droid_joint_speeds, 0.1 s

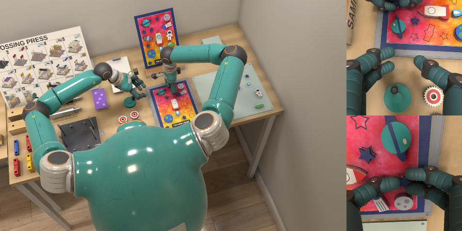R joints 86 57 -91 92 88 -66 53, 494 -219 11, 1 0 -100, 100 1 1, 6, tips 0 -14 129, 12 9 130, -12 9 131. L joints 77 34 -66 90 -93 56 -115, 472 -83 78, 1 -58 -81, -100 -1 -1, 26, tips 0 22 145, 12 -21 146, -12 -21 146. Torso joints 473. Base. Camera -483 -23 1381, 52 -10 -85, -26 -96 -4

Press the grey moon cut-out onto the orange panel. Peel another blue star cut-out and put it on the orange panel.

[-0.01, -0.02, 0.00, -0.02, -0.01, 0.01, -0.01, 1.00, 0.000, 0.000, 0.000, 0.000, 0.000, 0.000, 0.000, 0.000, 0.000, 0.00, 0.00, 0.00, 0.00, 0.00, 0.00, 0.00, 0.79, 0.000, 0.000, 0.000, 0.000, 0.000, 0.000, 0.000, 0.000, 0.000, 0.000, 0.000, 0.000, 0.00]
